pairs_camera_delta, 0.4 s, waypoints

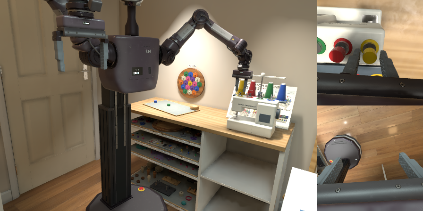R -201 -107 584, -3 97 25, -71 16 -69, 110. L 517 -102 1372, -3 97 26, -78 -18 60, 37. Base. Camera 1251, 3 -97 -25

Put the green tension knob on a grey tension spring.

R: position x=+1 y=+0 z=+0 | L: position x=-3 y=-31 z=-2 rotation rx=-0.2 ry=-0.9 rz=-0.2 | base forward=+0 left=+0 turn_left=+0.0
